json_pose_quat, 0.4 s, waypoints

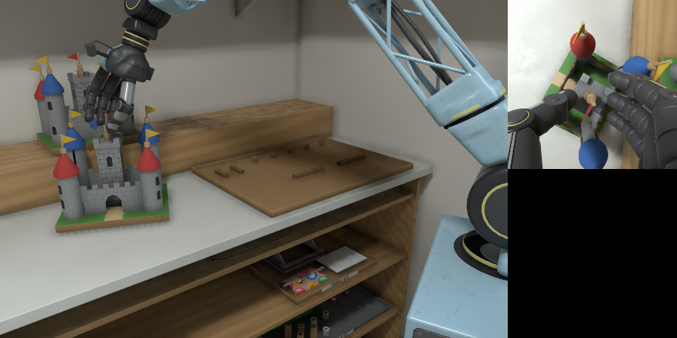R 899 55 231, 24 37 -90, 92 -38 10, 38, tips 0 -31 176, 30 29 178, 0 30 178, -30 33 178. Camera 115 728 455, 47 -81 -34, -87 -50 -2
{"arm": {"position": [0.899, 0.055, 0.231], "rotation": [0.084, -0.802, -0.552, -0.210], "gripper": 0.038, "thumb": [0.000, -0.031, 0.176], "index": [0.030, 0.029, 0.178], "middle": [0.000, 0.030, 0.178], "ring": [-0.030, 0.033, 0.178]}}

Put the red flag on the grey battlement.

{"arm": {"position": [0.896, 0.062, 0.293], "rotation": [0.085, -0.803, -0.552, -0.206], "gripper": 0.073, "thumb": [0.000, -0.050, 0.176], "index": [0.030, 0.048, 0.178], "middle": [0.000, 0.049, 0.178], "ring": [-0.030, 0.052, 0.178]}}
